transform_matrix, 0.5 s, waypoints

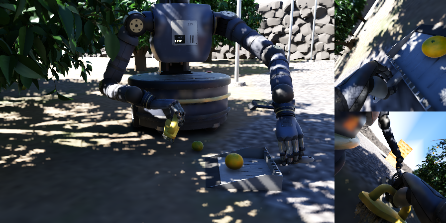R 401 -92 112, 30 46 -84, 38 75 55, 0, tips 14 40 124, 21 48 125, 4 48 123, -13 49 121, -28 62 109. L 706 177 49, 7 12 -99, -88 47 0, 17, tips 18 -30 125, 21 -63 125, 4 -61 125, -12 -60 120, -27 -59 109. Camera 1510 -369 409, -96 19 -21, 20 98 -1
right matrix: -0.876 0.381 0.297 0.401 0.481 0.746 0.461 -0.092 -0.046 0.547 -0.836 0.112; gripper: 0.000; thumb: 0.014 0.040 0.124; index: 0.021 0.048 0.125; middle: 0.004 0.048 0.123; ring: -0.013 0.049 0.121; little: -0.028 0.062 0.109
left matrix: -0.461 -0.885 0.067 0.706 -0.877 0.466 0.121 0.177 -0.138 -0.003 -0.990 0.049; gripper: 0.017; thumb: 0.018 -0.030 0.125; index: 0.021 -0.063 0.125; middle: 0.004 -0.061 0.125; ring: -0.012 -0.060 0.120; little: -0.027 -0.059 0.109

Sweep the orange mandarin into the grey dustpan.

right matrix: -0.890 0.350 0.293 0.406 0.453 0.753 0.477 -0.081 -0.054 0.557 -0.829 0.078; thumb: 0.016 0.051 0.120; index: 0.020 0.038 0.121; ring: -0.013 0.048 0.121; little: -0.027 0.062 0.109
left matrix: -0.526 -0.847 0.078 0.651 -0.839 0.531 0.119 0.233 -0.142 -0.003 -0.990 0.048; gripper: 0.002; thumb: 0.013 -0.043 0.121; index: 0.020 -0.053 0.122; middle: 0.004 -0.058 0.124; ring: -0.012 -0.061 0.121
